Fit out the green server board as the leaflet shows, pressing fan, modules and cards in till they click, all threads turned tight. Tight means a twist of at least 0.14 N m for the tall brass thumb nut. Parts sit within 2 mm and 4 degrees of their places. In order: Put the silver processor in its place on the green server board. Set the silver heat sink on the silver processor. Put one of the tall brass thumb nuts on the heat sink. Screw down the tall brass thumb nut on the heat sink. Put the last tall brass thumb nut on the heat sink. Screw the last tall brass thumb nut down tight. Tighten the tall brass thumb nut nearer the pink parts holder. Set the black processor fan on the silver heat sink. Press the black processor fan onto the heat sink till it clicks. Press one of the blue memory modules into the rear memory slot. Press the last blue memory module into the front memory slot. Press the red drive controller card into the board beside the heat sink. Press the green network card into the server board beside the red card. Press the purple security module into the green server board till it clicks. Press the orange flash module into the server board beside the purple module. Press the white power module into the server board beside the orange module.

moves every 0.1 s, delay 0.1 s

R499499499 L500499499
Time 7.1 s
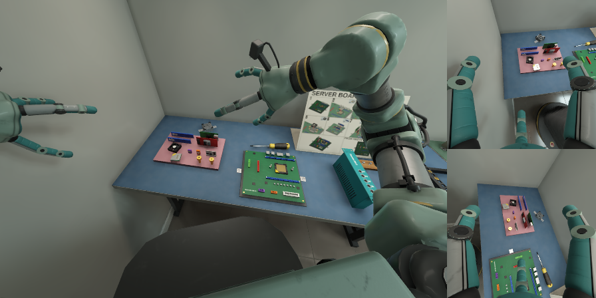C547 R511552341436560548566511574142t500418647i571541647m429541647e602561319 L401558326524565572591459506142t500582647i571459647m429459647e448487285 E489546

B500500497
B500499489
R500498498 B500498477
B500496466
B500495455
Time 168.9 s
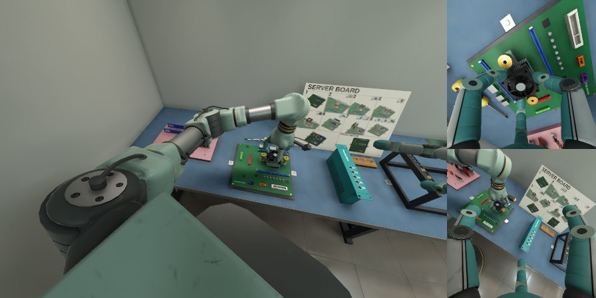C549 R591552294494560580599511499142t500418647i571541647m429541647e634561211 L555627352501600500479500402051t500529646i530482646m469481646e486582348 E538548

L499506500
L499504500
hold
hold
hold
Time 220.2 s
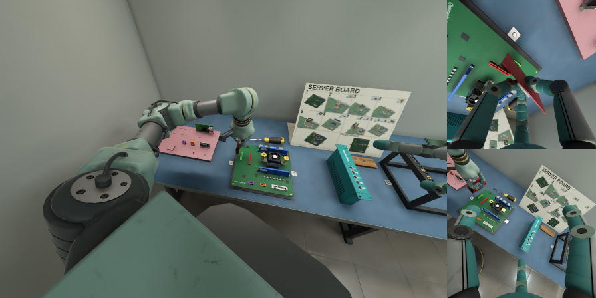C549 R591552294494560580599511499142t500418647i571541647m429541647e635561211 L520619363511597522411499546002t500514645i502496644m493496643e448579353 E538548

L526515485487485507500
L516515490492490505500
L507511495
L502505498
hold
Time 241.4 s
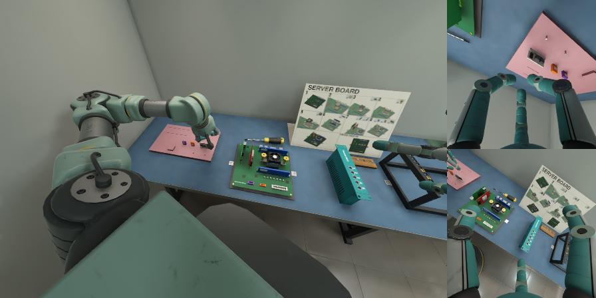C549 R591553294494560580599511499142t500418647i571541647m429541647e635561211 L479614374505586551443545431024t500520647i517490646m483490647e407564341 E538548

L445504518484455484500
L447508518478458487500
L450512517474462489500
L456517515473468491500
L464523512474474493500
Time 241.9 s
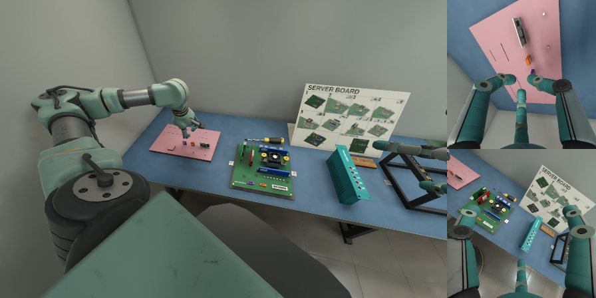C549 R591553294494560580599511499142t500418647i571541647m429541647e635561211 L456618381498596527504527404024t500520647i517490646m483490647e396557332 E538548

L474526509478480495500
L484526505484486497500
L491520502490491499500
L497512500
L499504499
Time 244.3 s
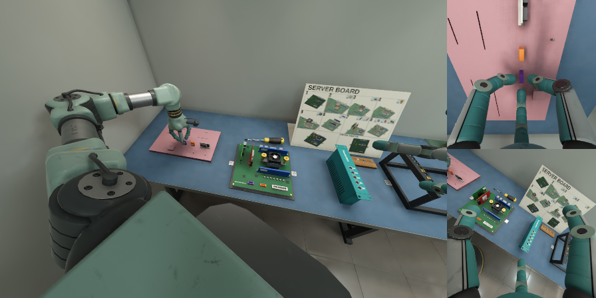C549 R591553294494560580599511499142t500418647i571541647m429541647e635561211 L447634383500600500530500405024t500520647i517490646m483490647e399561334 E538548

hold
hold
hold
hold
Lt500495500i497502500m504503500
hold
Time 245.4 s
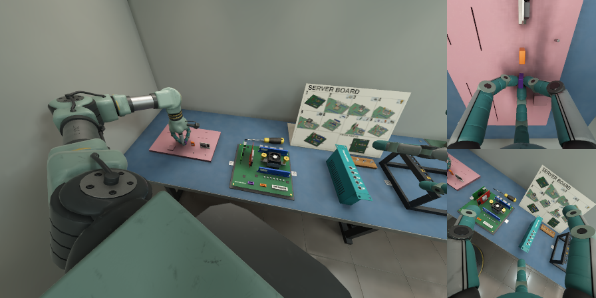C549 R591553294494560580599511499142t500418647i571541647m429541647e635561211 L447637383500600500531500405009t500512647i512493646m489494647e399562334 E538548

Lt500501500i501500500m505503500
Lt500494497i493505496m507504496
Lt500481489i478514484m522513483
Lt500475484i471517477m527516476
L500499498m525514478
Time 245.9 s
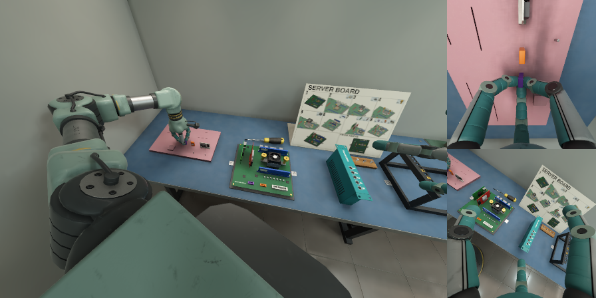C549 R591553294494560580599511499142t500418647i571541647m429541647e635561211 L447637383500600500531500405002t500509646i510494646m494497646e399562334 E538548

Lm524514479
Lm523514480
Lt500478486
hold
L500498499
hold
L500497499
L500491499i474518479
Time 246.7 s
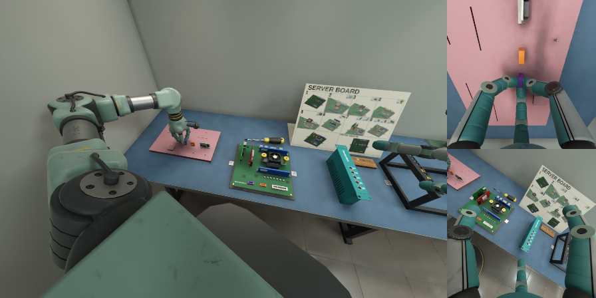C549 R591553294494560580599511499142t500418647i571541647m429541647e635561211 L447637383500600500531500405001t500508646i510493646m495497645e399562334 E538548

L501482498501500500500
L505472495504500500500
L512465490507500500500
L526463478514500500500
L540466467519500499500
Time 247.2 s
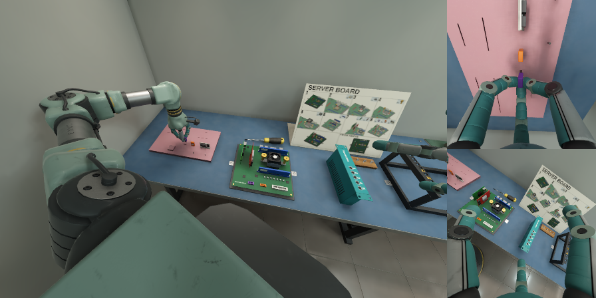C549 R591553294494560580599511499142t500418647i571541647m429541647e635561211 L450628381500600505531505405001t500508646i510494646m495497645e397560333 E538548

L553474458521500497500
L559482454518500495500
L562489453510500494500t501478486i474519478m523513481
L563494453502501493500
L563497454494501494500
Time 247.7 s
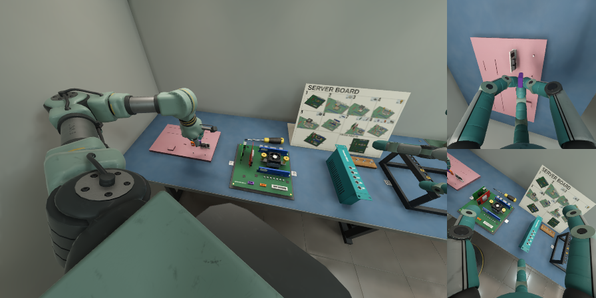C549 R591553294494560580599511499142t500418647i571541647m429541647e635561211 L472619366505596528532525409001t500508646i510494646m495497645e399560335 E538548

L562498454489501495500e552518533
L562498454488501497500e560514534
L562498453489501498500t501477484i473519476m523514480
L562500453491500498500
L562503454492500498500t501476484i472520475m525515479
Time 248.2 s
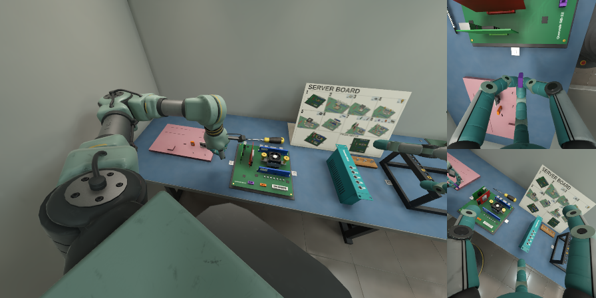C549 R591552294494560580599511499142t500418647i571541647m429541647e635561211 L498619346511598515531511406001t500508646i510494646m495497645e420566347 E538548

L559508456492500500500t501476483i471521474m525515478e572505520
L554512460492500502500t501475483i471521473m526515477e572491516
L544518467492500503500t501474482i470521472m526516476e562489510
L534521475493500504500t501473481i468522470m528517474e550495505
L521523483494500504500t501470478i466524465m531518470
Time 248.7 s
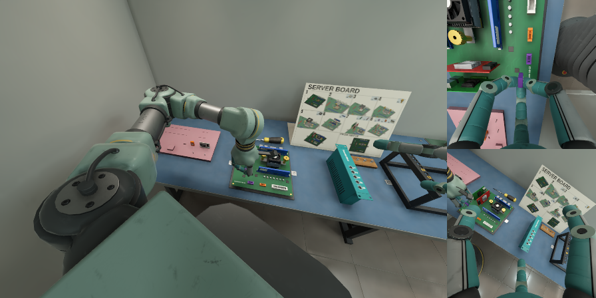C549 R591552294494560580599511499142t500418647i571541647m429541647e634561211 L521624330509600504531501405001t500508646i510494645m495497645e449566356 E538548

L512522490496500503500t501470477
L504515496t501470477
L501507498t501470477i465524464m530518470
Lt501470477
Lt501470477
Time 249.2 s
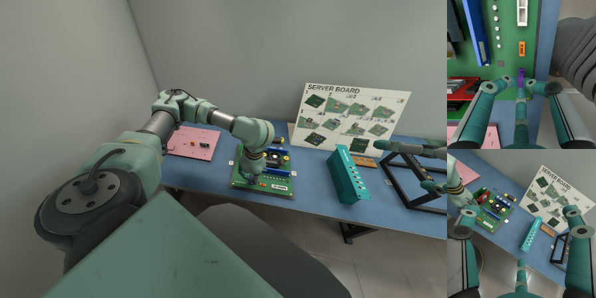C549 R591552294494560580599511499142t500418647i571541647m429541647e634561211 L525631326505600499532497405000t500508645i510494645m496497645e458569356 E538548

Lt502470477m530518471
Lt502470477
Lt502470477
Lt502470477
L498499500t502470477
Lt502470477i465524463
Lt502470477m529518472
L499499500t502470477
Lt502470477
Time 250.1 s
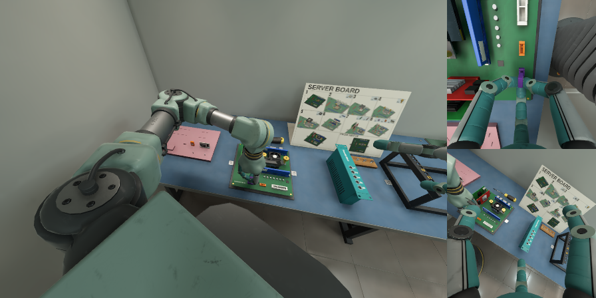C549 R591552294494560580599511499142t500418647i571541647m429541647e634561211 L525631326506600499531497405000t500508645i510494645m496497645e458569356 E538548

Lt502470477
Lt502470477
Lt502470477
Lt502470477i465525463
Lt502470477m529517473
Lt502470477
Lt502470476
Lt502470476i465525462
Lt502470476m528517473
Lt502470477
Lt502470477m528517474
Lt502470477
Lt502470477
Lt502470476
Lt502470476
Lt502470476
Lt502470477
Lt502470477m527517475
Lt502470477
Lt502470476i465525461
Lt502470476
Lt502470477
Lt502470477i465525462
Lt502470477
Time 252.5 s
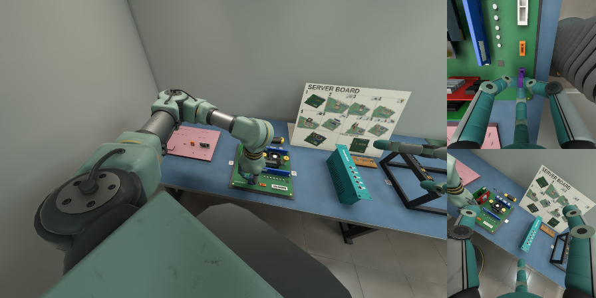C549 R591552294494560580599511499142t500418647i571541647m429541647e634561211 L525631326506600499532497405000t500508645i510494645m495497645e458569356 E538548

Lt502470477m527517476
Lt503470477
Lt503470477
Lt503470477
L499499499501500500500t503470477
L499500498502500501500t503470477e507492501
L499500497503500501500t503470477e509481503
L499501497503500501500t503470477e514470503
L499501497503500501500t503470477m526516477e517459503
L499501498504500501500t503470477e519456502
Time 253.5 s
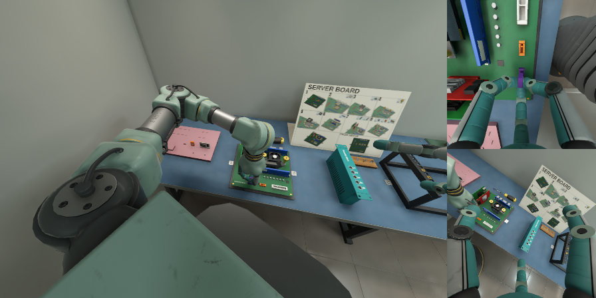C549 R591552294494560580599511499142t500418647i571541647m429541647e635561211 L525632326505600502532500405000t500508645i509494645m495497645e460564356 E538548

L498501499t503470477e514468501
L498502500t503470477e508484499
L498503500t503470477i465526461
L499503500t503471478
L499504500t503471477i466526462
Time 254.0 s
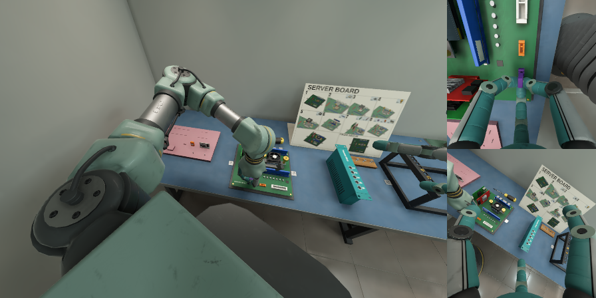C549 R591553294494560580599511499142t500418647i571541647m429541647e634561211 L525633326504600505532504405000t500508645i510494645m495497645e465553357 E538548

L499506500t503471477
L499507500t503470477
L499509500t503471478i466525464m525516478
Lt503471478
Lt503471478i466525463
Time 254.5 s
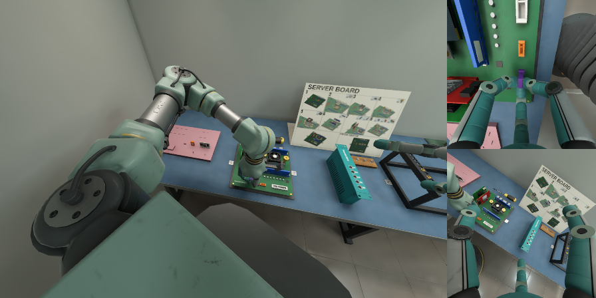C549 R591552294494560580599511499142t500418647i571541647m429541647e635561212 L525634326504600505532504405000t500508645i509494645m495497645e466553357 E538548

Lt503471478
Lt503471478
Lt503471478
Lt503471478
L499503500t503471478
L499501500t503471478
L499498500t503471478
L499496500t503471478i466526463m525515479
L499495500t501484491i480515485m514508491
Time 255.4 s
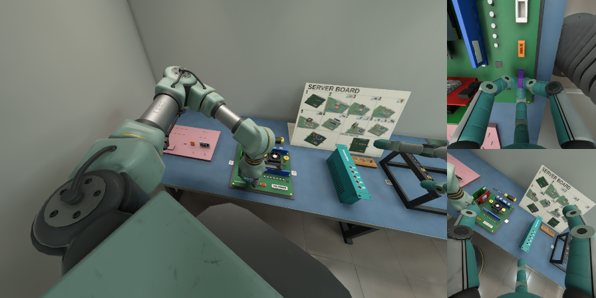C549 R591552294494560580599511499142t500418647i571541647m429541647e634561211 L525634326504600505532504405001t500508645i509494645m495497645e465553357 E538548

Lt500499500i499500500m501500500
Lt500501500i501499500m499499500
Lt500502499i502499499m498499499
Lt500502499i502499499m497498499
Lt500504499i504498500m493496500
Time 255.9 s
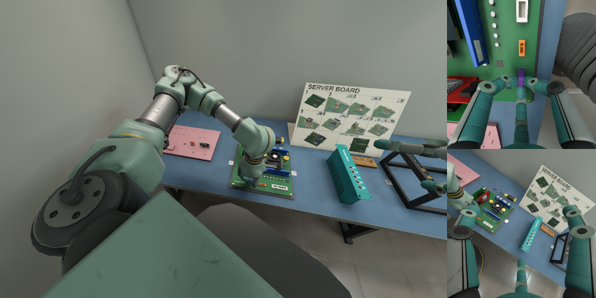C549 R591552294494560580599511499142t500418647i571541647m429541647e635560211 L525633326504600505532504405007t500512646i512492646m493496645e465553357 E538548

Lt500506500i505498501m493496501
L499499499i503499501m494497501
Lt500503501i501500501
Lm498499501
hold
L499499498
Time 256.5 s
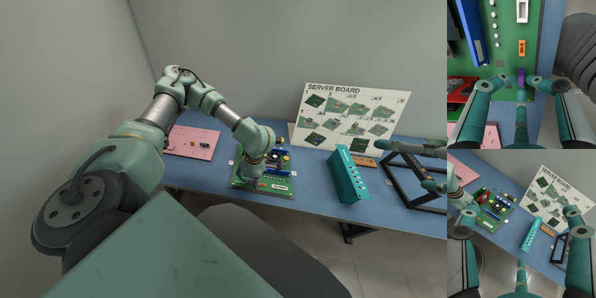C549 R591552294494560580599511499142t500418647i571541647m429541647e634560211 L525633326504600505532504405020t500518646i516491647m485491646e465552357 E538548

Le502497500
hold
L499499499
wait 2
L499492500
L497484501501500499500t500502500i502499500m498499500e499482499
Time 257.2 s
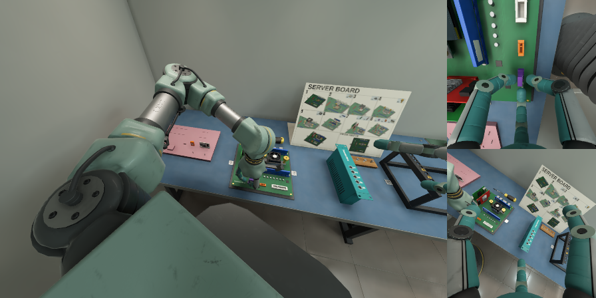C549 R591552294494560580599511499142t500418647i571541647m429541647e634560211 L525633326504600505532504405020t500518646i516491647m485491647e466552357 E538548

L489476507504500496500e486470499
L478473515506500494500e469467498
L464476526508500494500e446476498
L453481536509500495500
L445488543508500497500
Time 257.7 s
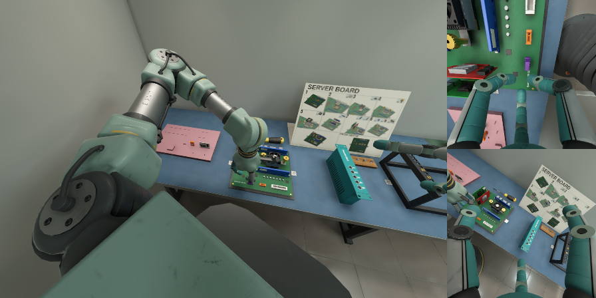C549 R591552294494560580599511499142t500418647i571541647m429541647e634561211 L519625330509599511532507405024t500520646i517490647m483490647e457542356 E538548

L442493545507500499500
L442496546507499501500
L442497545508499502500
L443498545510499503500
L442499545511500503500
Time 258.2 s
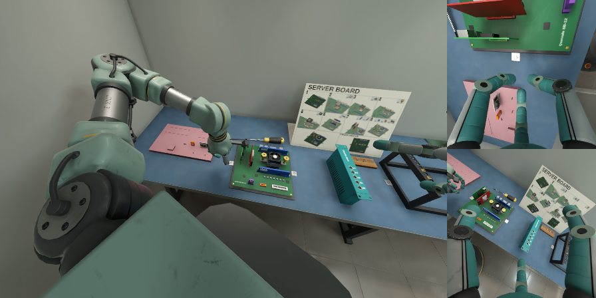C549 R591552294494560580599511499142t500418647i571541647m429541647e635561211 L497622349511597522533517407024t500520646i517490647m483490647e424544350 E538548

L443500545508500504500
L443501546501499506500
L447502544491499507500
L452503541482500507500
L460504535479500505500
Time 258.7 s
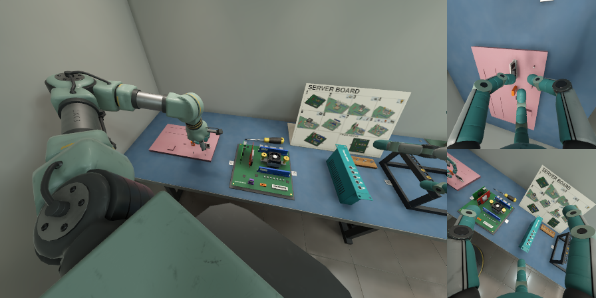C549 R591552294494560580599511499142t500418647i571541647m429541647e635561211 L473623369504596527532524408024t500520646i517490647m483490647e403550338 E538548

L468504529480500502500
L476507521486500501500
L484508513491500500500
L491506506
L496503502498500500500
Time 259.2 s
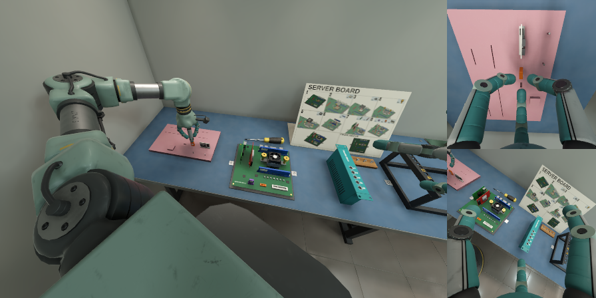C549 R591552294494560580599511499142t500418647i571541647m429541647e635561211 L460626380500600503531503405024t500520646i517490647m483490647e403550338 E538548

L499500500
hold
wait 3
L501498498
hold
hold
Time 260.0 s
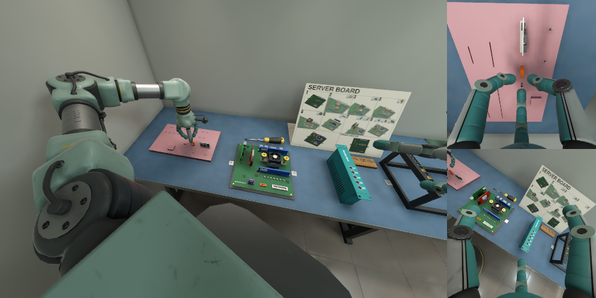C549 R591552294494560580599511499142t500418647i571541647m429541647e635561211 L458628381500600500531500405024t500520646i517490647m483490647e404551339 E538548

hold
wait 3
L500505498500501501500
L501512498500502501500
L500516498e508500505
L500516498
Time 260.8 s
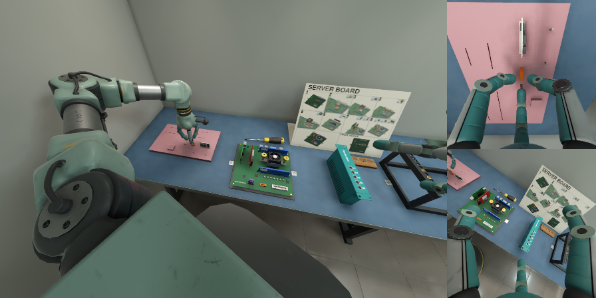C549 R591552294494560580599511499142t500418647i571541647m429541647e635561211 L459630381499600500530500405024t500520646i517490647m483490647e405551339 E538548

L500512498
L500509498
L500505499
hold
hold
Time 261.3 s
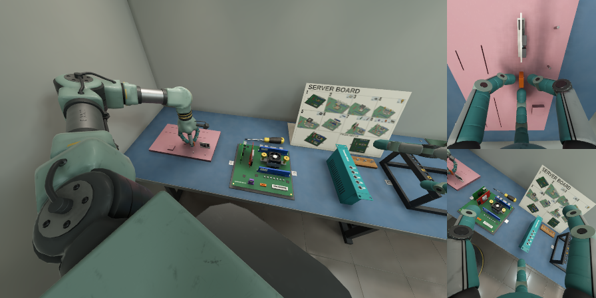C549 R591552294494560580599511499142t500418647i571541647m429541647e635561211 L458635380499600500529500404024t500520646i517490647m483490647e406551340 E538548

hold
Lt500496500i496502500m504502500
Lt500495500i495503500m505503500
hold
Lt500495500i495503500m505503500
Lt500495500i495503500m505503500
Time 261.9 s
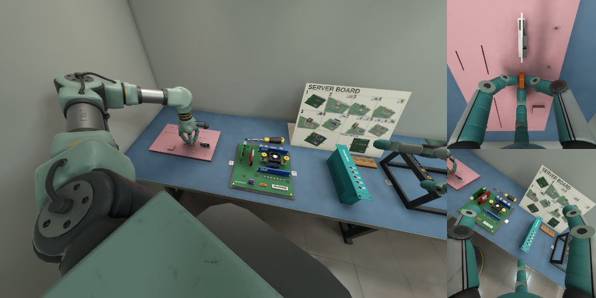C549 R591552294494560580599511499142t500418647i571541647m429541647e635561211 L458635381500600500529500404015t500516646i514492647m487492647e406551340 E538548

Lt500495500i495503500m505503500
Lt500499500i499501500m505503500
Lt500499500i498502499m502501499
Lt500487493i483510489m516509489
Lt500476485i470517476m528516476
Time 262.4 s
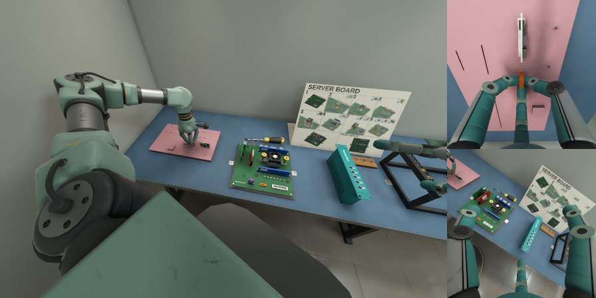C549 R591552294494560580599511499142t500418647i571541647m429541647e635561211 L458635381500600500529500404007t500513647i511494648m491495648e406551340 E538548

Lt500476485i470517476
Lm526515479
Li472517477
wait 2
L500491498
L500484498
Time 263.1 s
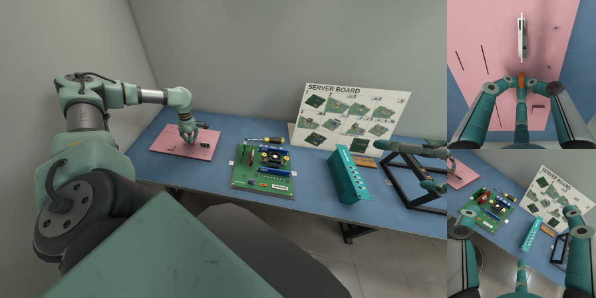C549 R591552294494560580599511499142t500418647i571541647m429541647e635561211 L458635381500600500529500404002t500510646i508494646m494496645e406551340 E538548

L501476498
L502473497502500500500
L511471490505500499500i473518477m525514480
L523471481510500499500
L539477469517500497500
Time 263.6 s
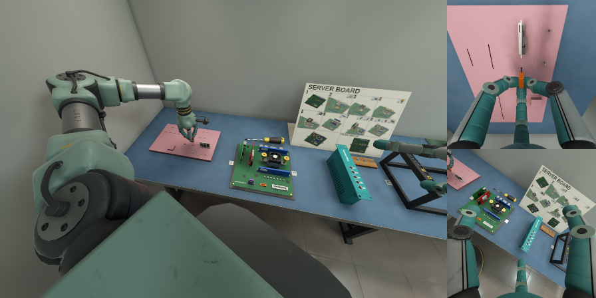C549 R591552294494560580599511499142t500418647i571541647m429541647e635561211 L459627380500600502530502404002t500510646i508494646m494496645e404550339 E538548

L551485460521500496500
L559493454520500493500
L562497452515500491500e534489522
L562498452506500491500
L562499452498500492500
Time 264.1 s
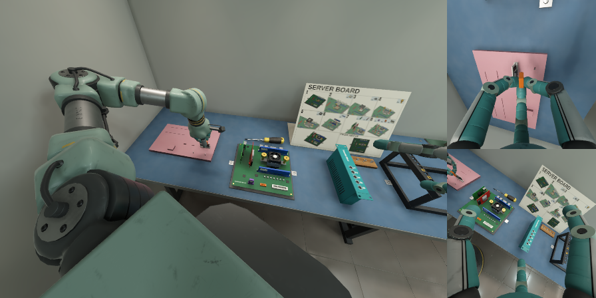C549 R591552294494560580599511499142t500418647i571541647m429541647e635561211 L480621366506596527530524408002t500510646i508495646m494496645e408548342 E538548

L562499453493501494500
L562499454491501495500
L562498454491501496500i473519476m524514480
L562498454491500496500
L562499454491500499500e579489513
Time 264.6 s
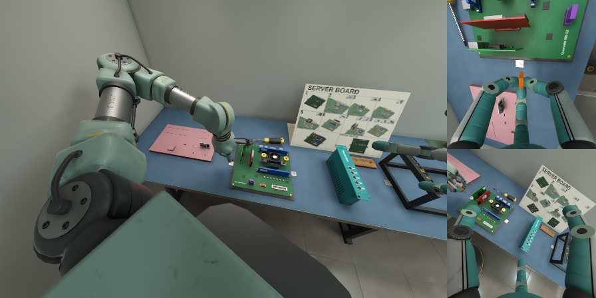C549 R591553294494560580599511499142t500418647i571541647m429541647e635561211 L506622346515597521531515406002t500510646i508495646m494496645e433543353 E538548

L561499455489500502500t500476484i471520474m526515478e581489507
L557502459488501506500t501473481i468522469m529517474e581491501
L550505464488501508500t501471479i466523465m532518470
L538512472490500508500t501475484i471521473m526515478
L526518480492500506500t501478485i473519476m523514481
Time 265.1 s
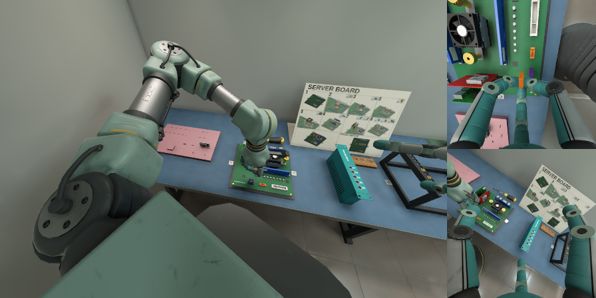C549 R591552294494560580599511499142t500418647i571541647m429541647e634561211 L530622329511599506531502405002t500510646i508495646m494497645e466538356 E538548

L514520489495500504500
L505517495
L500511498
hold
hold
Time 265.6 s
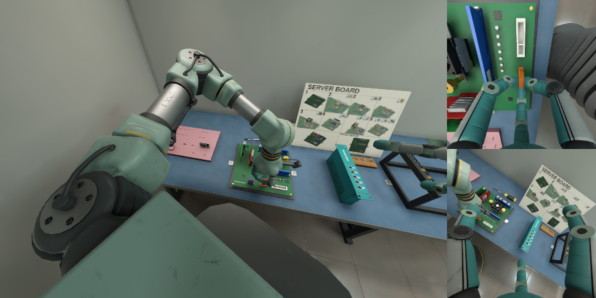C549 R591552294494560580599511499142t500418647i571541647m429541647e634561211 L537629323504600498531497405002t500510646i509495646m494497645e478543354 E538548

L499499500
hold
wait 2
Lt501477486i473520476m523513482
L498499501
hold
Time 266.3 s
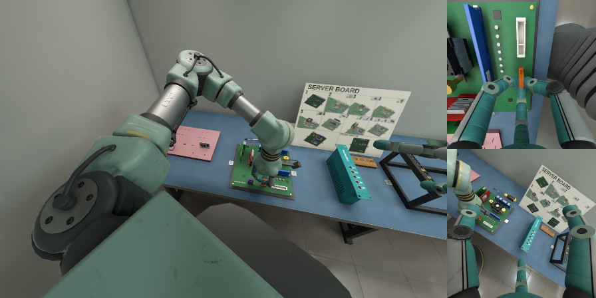C549 R591552294494560580599511499142t500418647i571541647m429541647e634561211 L537630323504600498531497405002t500510646i509495646m494497645e478543354 E538548

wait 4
Lt501477485
hold
hold
L499499499501500503500
L500499499502500506500t501477485i473521475m522513483
L500499499503500509500
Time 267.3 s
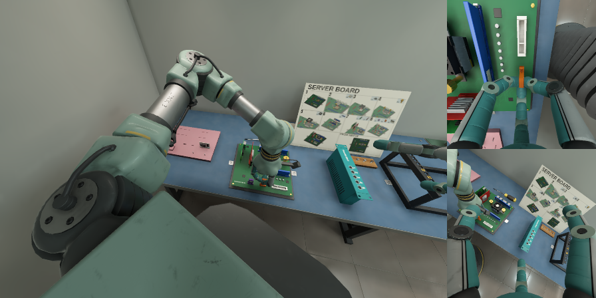C549 R591552294494560580599511499142t500418647i571541647m429541647e634561211 L537630324503600499531498405002t500510646i509495646m494497645e478543354 E538548

L500499498504500510500
L500499498504500510500t501476484
L500498499504500509500t501476484
L500499499504500510500t501476484
L500499499503500510500t501476485
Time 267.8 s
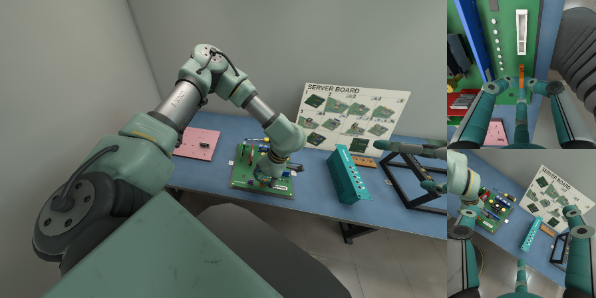C549 R591552294494560580599511499142t500418647i571541647m429541647e634561211 L537630324489599504530507405002t500510646i509495646m494497645e487539351 E538548

L500499499503500510500t501476485m521513484
L500499499503499509500t501476485
L500499499504500509500t501476484
L500499499504500509500t501476484
L500499499503500507500t501476484
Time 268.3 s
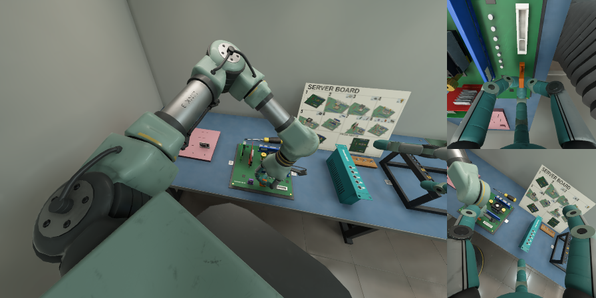C549 R591552294494560580599511499142t500418647i571541647m429541647e634561211 L537630324475596509529516406002t500510646i509495646m494497645e497537347 E538548

Lt501476484m521512484
Lt501476484
Lt501476484
Lt501476484
Lt501476484
Lt501476484i473521474
Lt501476484
Lt501476484m521512485
Lt501476484
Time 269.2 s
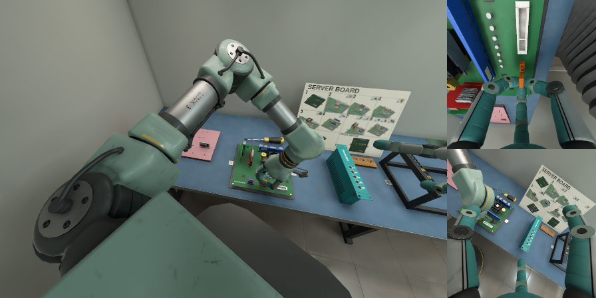C549 R591552294494560580599511499142t500418647i571541647m429541647e634561211 L537630324471595511528519406002t500510646i509495646m494497645e502536344 E538548

Lt501476484m520512485
Lt501476484
Lt501476484i472521474
Lt502475483i472522473m521513484
Lt502474482i471522471m522513482
Lt502474482i470522471m523514482
Lt502474482
Lt502474481
Lt502474481
Lt502474481i470523470
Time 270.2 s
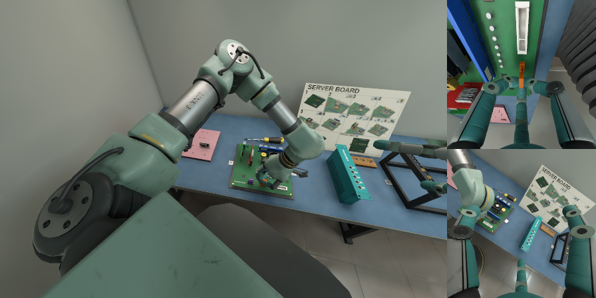C549 R591552294494560580599511499142t500418647i571541647m429541647e634561211 L537630324471595511528519406002t500510646i509495646m494497645e502536344 E538548

Lt502474482
Lt502474482
Lt502474482
Lt502474482
Lt502474482m522513483
Lt502474482
Lt502474482
Lt502474482
Lt502474482
Lt502474482
Lt502474482
Lt502474482
L498500500500500499500t502474482
L498501500499500498500t502474482
L498502500t502474482
L498502500t502474482
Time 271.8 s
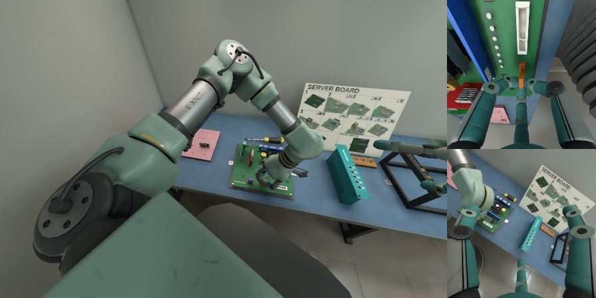C549 R591552294494560580599511499142t500418647i571541647m429541647e634561211 L537630324471595510529519406002t500510645i509495646m494497645e501536345 E538548

L498503500t502474482
L499503500t502474482m522513484
L499504499t502474482i470523469
L499505499t502472480i468524467m523514482
L498507500t502470477i466525462m527516477
